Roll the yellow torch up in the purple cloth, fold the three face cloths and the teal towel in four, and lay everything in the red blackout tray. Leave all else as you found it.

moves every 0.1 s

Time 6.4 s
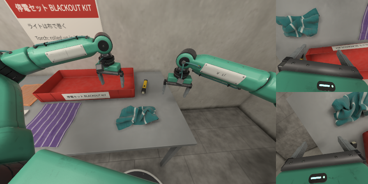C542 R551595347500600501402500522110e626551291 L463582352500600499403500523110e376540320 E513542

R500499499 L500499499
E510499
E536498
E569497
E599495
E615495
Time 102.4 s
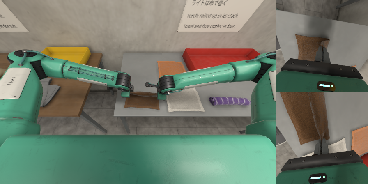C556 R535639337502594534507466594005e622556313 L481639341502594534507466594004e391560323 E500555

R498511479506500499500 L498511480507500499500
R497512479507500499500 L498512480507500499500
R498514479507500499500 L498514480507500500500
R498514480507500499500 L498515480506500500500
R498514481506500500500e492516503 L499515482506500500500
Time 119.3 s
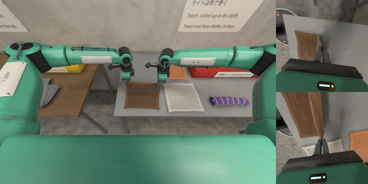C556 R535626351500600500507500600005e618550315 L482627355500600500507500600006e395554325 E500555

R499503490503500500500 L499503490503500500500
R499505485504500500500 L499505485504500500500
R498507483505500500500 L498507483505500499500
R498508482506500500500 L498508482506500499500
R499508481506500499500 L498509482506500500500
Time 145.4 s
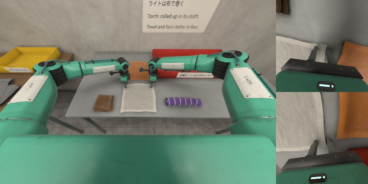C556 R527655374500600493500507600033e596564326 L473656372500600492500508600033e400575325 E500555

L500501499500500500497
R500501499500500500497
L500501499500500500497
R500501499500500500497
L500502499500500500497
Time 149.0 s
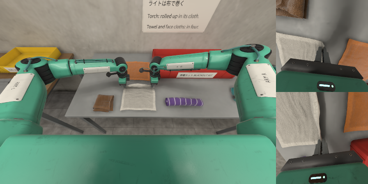C556 R526644362500600502501498600003e604556323 L473645360500600503501497600004e391568322 E500555

R501482479506500500500e510485495 L500482479505500501500e489489496
R501484478506500500500e509486495 L500484479505500500500
R500486478505500500500 L500486479505500500500
R500489479505500500500 L500489480506500500500
R500491479505500500500 L500491479506500500500
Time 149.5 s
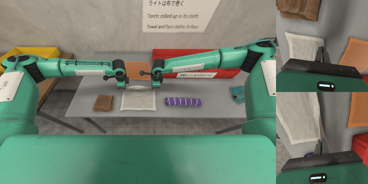C556 R527637351500599513501487599003e610549320 L473638350500599513501487599004e386564319 E500555

R500493479506500500500 L500494479505500500500
R500496479506500499500 L500496479505500500500
R500499479505500499500 L500498479506500500500
R500501479505500500500 L500501479506500500500
R500503478506500500500 L500503479505500500500
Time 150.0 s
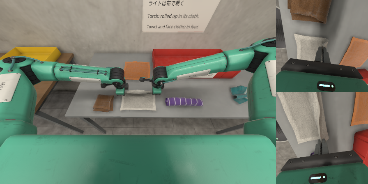C556 R527636341500597522501478597003e612548319 L473637339500597523501477597004e383564318 E500555

R501505478506500500500e500504500 L501505479505500500500
R501507478505500500500e499504501 L500508479506500500500
R500509479505500500500 L500510478506500500500
R500512479506500500500 L500512479506500500500
R500514479506500500500 L500513479506500500500e504512500
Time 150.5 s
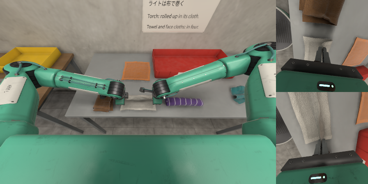C556 R527640331500595531501469595003e612552319 L473641330501595532500468595004e382569317 E500555

R500515479506500500500 L500515479505500500500e505513500
R500516479505500499500 L500516479505500501500e506515501
R501515480505500499500 L500516480505500501500e506518500
R500514482505500500500 L501514483505500500500e507516500
R500511486504500500500 L500511486504500500500
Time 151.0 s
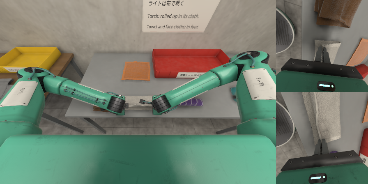C556 R527649320500591541501459591003e609561321 L473650319500591541500459591004e385577317 E500555

R500508489503500500500 L500508490503500500500
L500504494
hold
R500499499
hold
R500499499500500500540 L500499499500500500540
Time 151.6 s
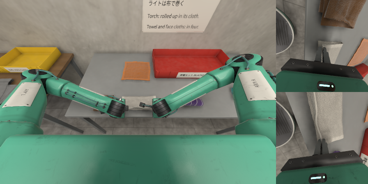C556 R526650318500591542501458591003e608565321 L473652317500591542500458591004e386579317 E500555

R500499499500500500540 L500499499500500500540
R500498500500500500535 L500498499501500500540
R500497499 L500496499501500500520
R500496499 L500496499
hold
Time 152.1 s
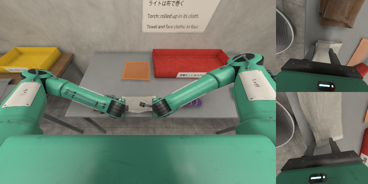C556 R526650318500591542501458591051e608564321 L473651317500591543500457591050e386579317 E500555

hold
hold
R500493497 L500491496
R501487494 L500482492499499500500
R502480492 L499478492497495498500
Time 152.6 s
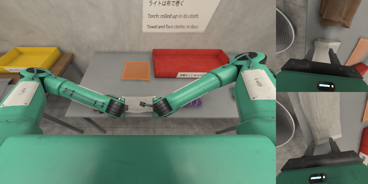C556 R527646317500591542501458591051e608563321 L473646315500591541499459591050e386578317 E500555

R505477493499500500500e508480498 L499480495495489496500
R511479500496500500500e517475492 L498485501494486496500
R516484509494500500500e526476485 L498490505493484495500e497497497
R519488514493500500500 L499494507492484495500e492497496
R520489515493500500500 L499495507492484494500
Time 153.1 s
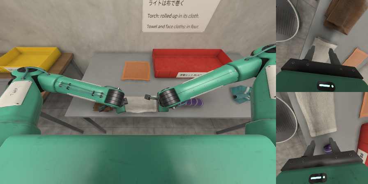C556 R534637320500594534500466594051e617552316 L472640317498596530472471591050e383576316 E500555

R520489515493500500500 L499496507492484495500
R520491515493500500500 L498497507492483495500
R520491516493500500500 L499497507493483495500
R520491516493500500500 L499497507493483495500
R519491517493500500500 L499498507494484495500
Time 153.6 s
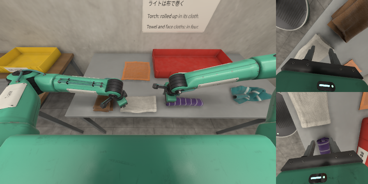C556 R545633329500598521500479598051e629545306 L472639322500599516443487581050e379577313 E500555

R518492517494500500500 L499498507494483495500
R518493519495500500500 L499499506494483495500
R518495520496500500500 L499500506495483496500
R517495521496500500500e505495494 L499500506495482496500
R516495520496500500500e503495496 L499501505496482496500
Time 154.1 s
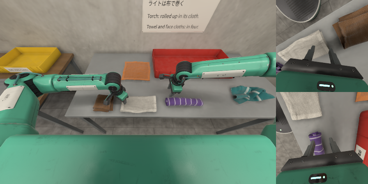C556 R553630339500599513500487599051e634542300 L471639325504600507422499562050e377579311 E500555

R516495521497500500500e501497498 L499502505496482497500e497504497
R516496521497500499500 L499503504496482497500e499502498
R516496521497500499500 L500503504497482497500
R516496521496500500500 L499503504497482497500
R516495521496500500500 L499503503497482498500
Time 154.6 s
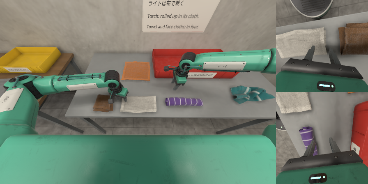C556 R563628351500600505500495600051e635541298 L471641328508600502405508530050e376581309 E500555

R516495521497500500500 L499503503497482498500
R515496520497500500500 L500503504498483498500
R513496517 L500503503498485498500
R510497513498500500500 L499502502498488498500
R508498509 L499501501499491499500
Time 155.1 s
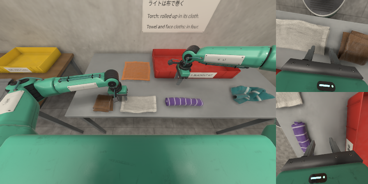C556 R570626360499600500500500600051e635542299 L471642330511599500401511503050e375584307 E500555

R504498504
R501498500500500499500 L500500499500499500500
hold
hold
L500507498500500500496
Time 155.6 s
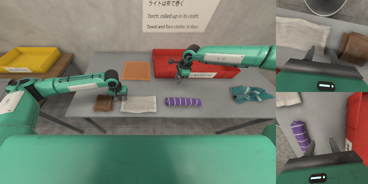C556 R571626361500600500500500600051e634542300 L471643330511599500401511500050e375585307 E500555

L501514497
L501518495500500500496
L501518496
L501518495
L501517496
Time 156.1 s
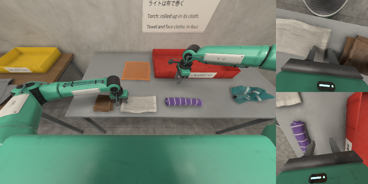C556 R570626361500600500500500600051e634542300 L472651328511599500401511500042e376590306 E500555

L500512497
L500507498e501500501
L500504499
L500504499
hold
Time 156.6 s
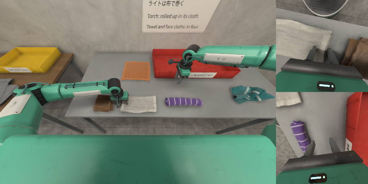C556 R570626361500600500500500600051e634542300 L472656328511599500401511500041e376591306 E500555

L499502499500500501500
hold
hold
L499502499500500500497
hold
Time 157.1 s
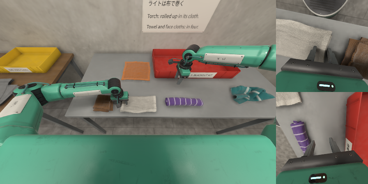C556 R570626361500600500500500600051e634542300 L472656328511599500401511500039e376591306 E500555

L499502499500500500497
hold
L499502499500500501497
hold
L499502499500500501497
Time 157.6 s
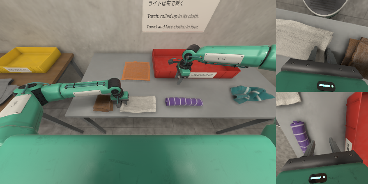C556 R570626361500600500500500600051e634542300 L472656328511599500401511500030e376591306 E500555

hold
L498502499500500501497
hold
L498502499500500501497
hold
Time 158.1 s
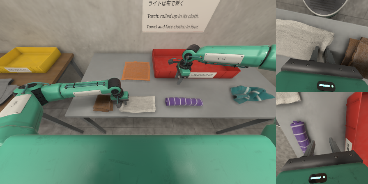C556 R570626361500600500500500600051e634542300 L472656328511599500401511501025e376591306 E500555

L498503499500500500497
hold
L498502498500500501497
hold
L499503499499500501497
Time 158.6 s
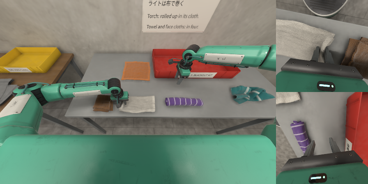C556 R570626361500600500500500600051e634542300 L472655328511599500401511501017e376591305 E500555

hold
L498503499500500501497
hold
L498503499500500501497
hold
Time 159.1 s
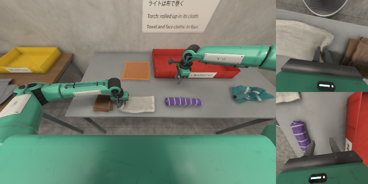C556 R570626361500600500500500600051e634542300 L472655328511599500401511501013e376591306 E500555

hold
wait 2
L498502499500500501496
hold
L499502498500500500497
hold
